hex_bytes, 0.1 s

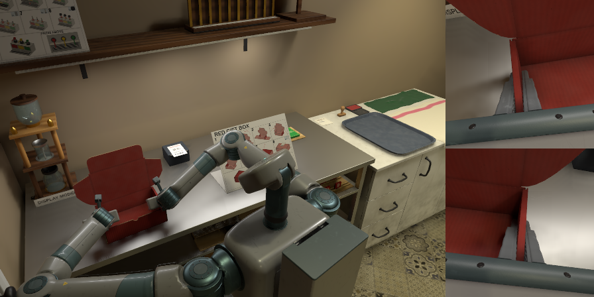R -330 988 1164, -38 63 68, 88 1 48, 10. L -549 991 1042, -36 66 66, 88 0 48, 10. Base. Camera 1871, -1 52 85, 100 3 0

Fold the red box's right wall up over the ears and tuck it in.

800800800800800800EF8800800800800800800EEB800800800
